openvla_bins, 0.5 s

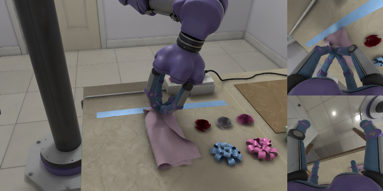R -367 59 407, 0 81 58, 84 -32 45, 195, tips 0 -110 179, 109 0 179, 0 109 179, -109 0 179. L 48 30 675, -30 79 53, 88 2 48, 3, tips 0 13 176, 11 -1 175, 0 -10 175, -8 2 174. Camera 1217, 0 -81 -58

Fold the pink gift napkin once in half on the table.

128 128 128 128 128 128 255 128 128 128 128 128 128 128 128 128 128 128 128 131 129 128 140 93 103 0 128 128 128 129 128 129 128 127 129 127 128 129
